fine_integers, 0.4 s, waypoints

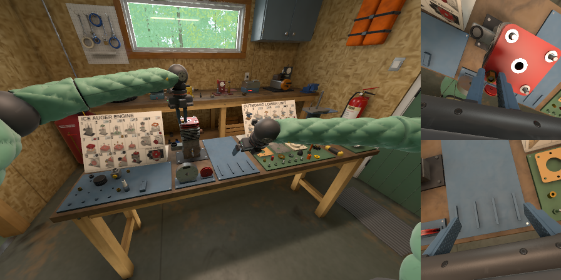R 648 -337 126, 57 0 -82, -1 -100 0, 106. L 827 -63 246, 0 0 -100, 21 -98 0, 21. Base. Camera 150 -28 518, 83 -22 -50, -26 -97 0
64759,-33700,12574,29931,-98,9437,10564,82661,-6343,24583,-31221,-3268,56,2101,0,0,0

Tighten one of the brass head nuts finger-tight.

64756,-33706,12566,29932,-98,9437,10564,82660,-6340,24587,-26642,-16581,86,2101,1,3,2
